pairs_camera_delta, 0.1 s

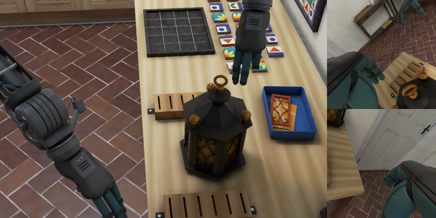R -127 188 884, 0 73 69, 77 43 -46, 96, tips 15 -12 123, 21 106 124, 4 106 125, -13 107 122. L 179 -92 1015, 0 73 68, 20 -67 72, 62, tips 15 -8 124, 23 -85 125, 6 -85 125, -10 -40 66. Base. Camera 1752, 0 -72 -69

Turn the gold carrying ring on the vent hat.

R: position x=+0 y=+0 z=+0 | L: position x=-35 y=-3 z=+11 rotation rx=+0.5 ry=+3.6 rz=+3.3 grip=+1 thumb thumb_x=+0 thumb_y=+1 thumb_z=+0 index index_x=+0 index_y=+0 index_z=+0 middle middle_x=+0 middle_y=+0 middle_z=+0 ring ring_x=+0 ring_y=+0 ring_z=+0 | base forward=+0 left=+0 turn_left=+0.0
